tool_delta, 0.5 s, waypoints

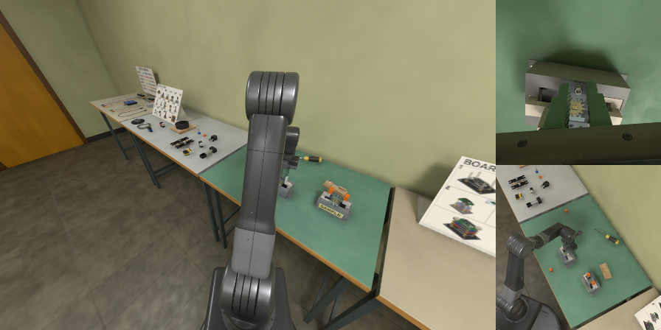R 177 548 621, 0 100 0, 91 0 -42, 17. Base. Camera 618, 0 61 79, 100 0 0

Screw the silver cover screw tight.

R500500500500500500483 B500500500
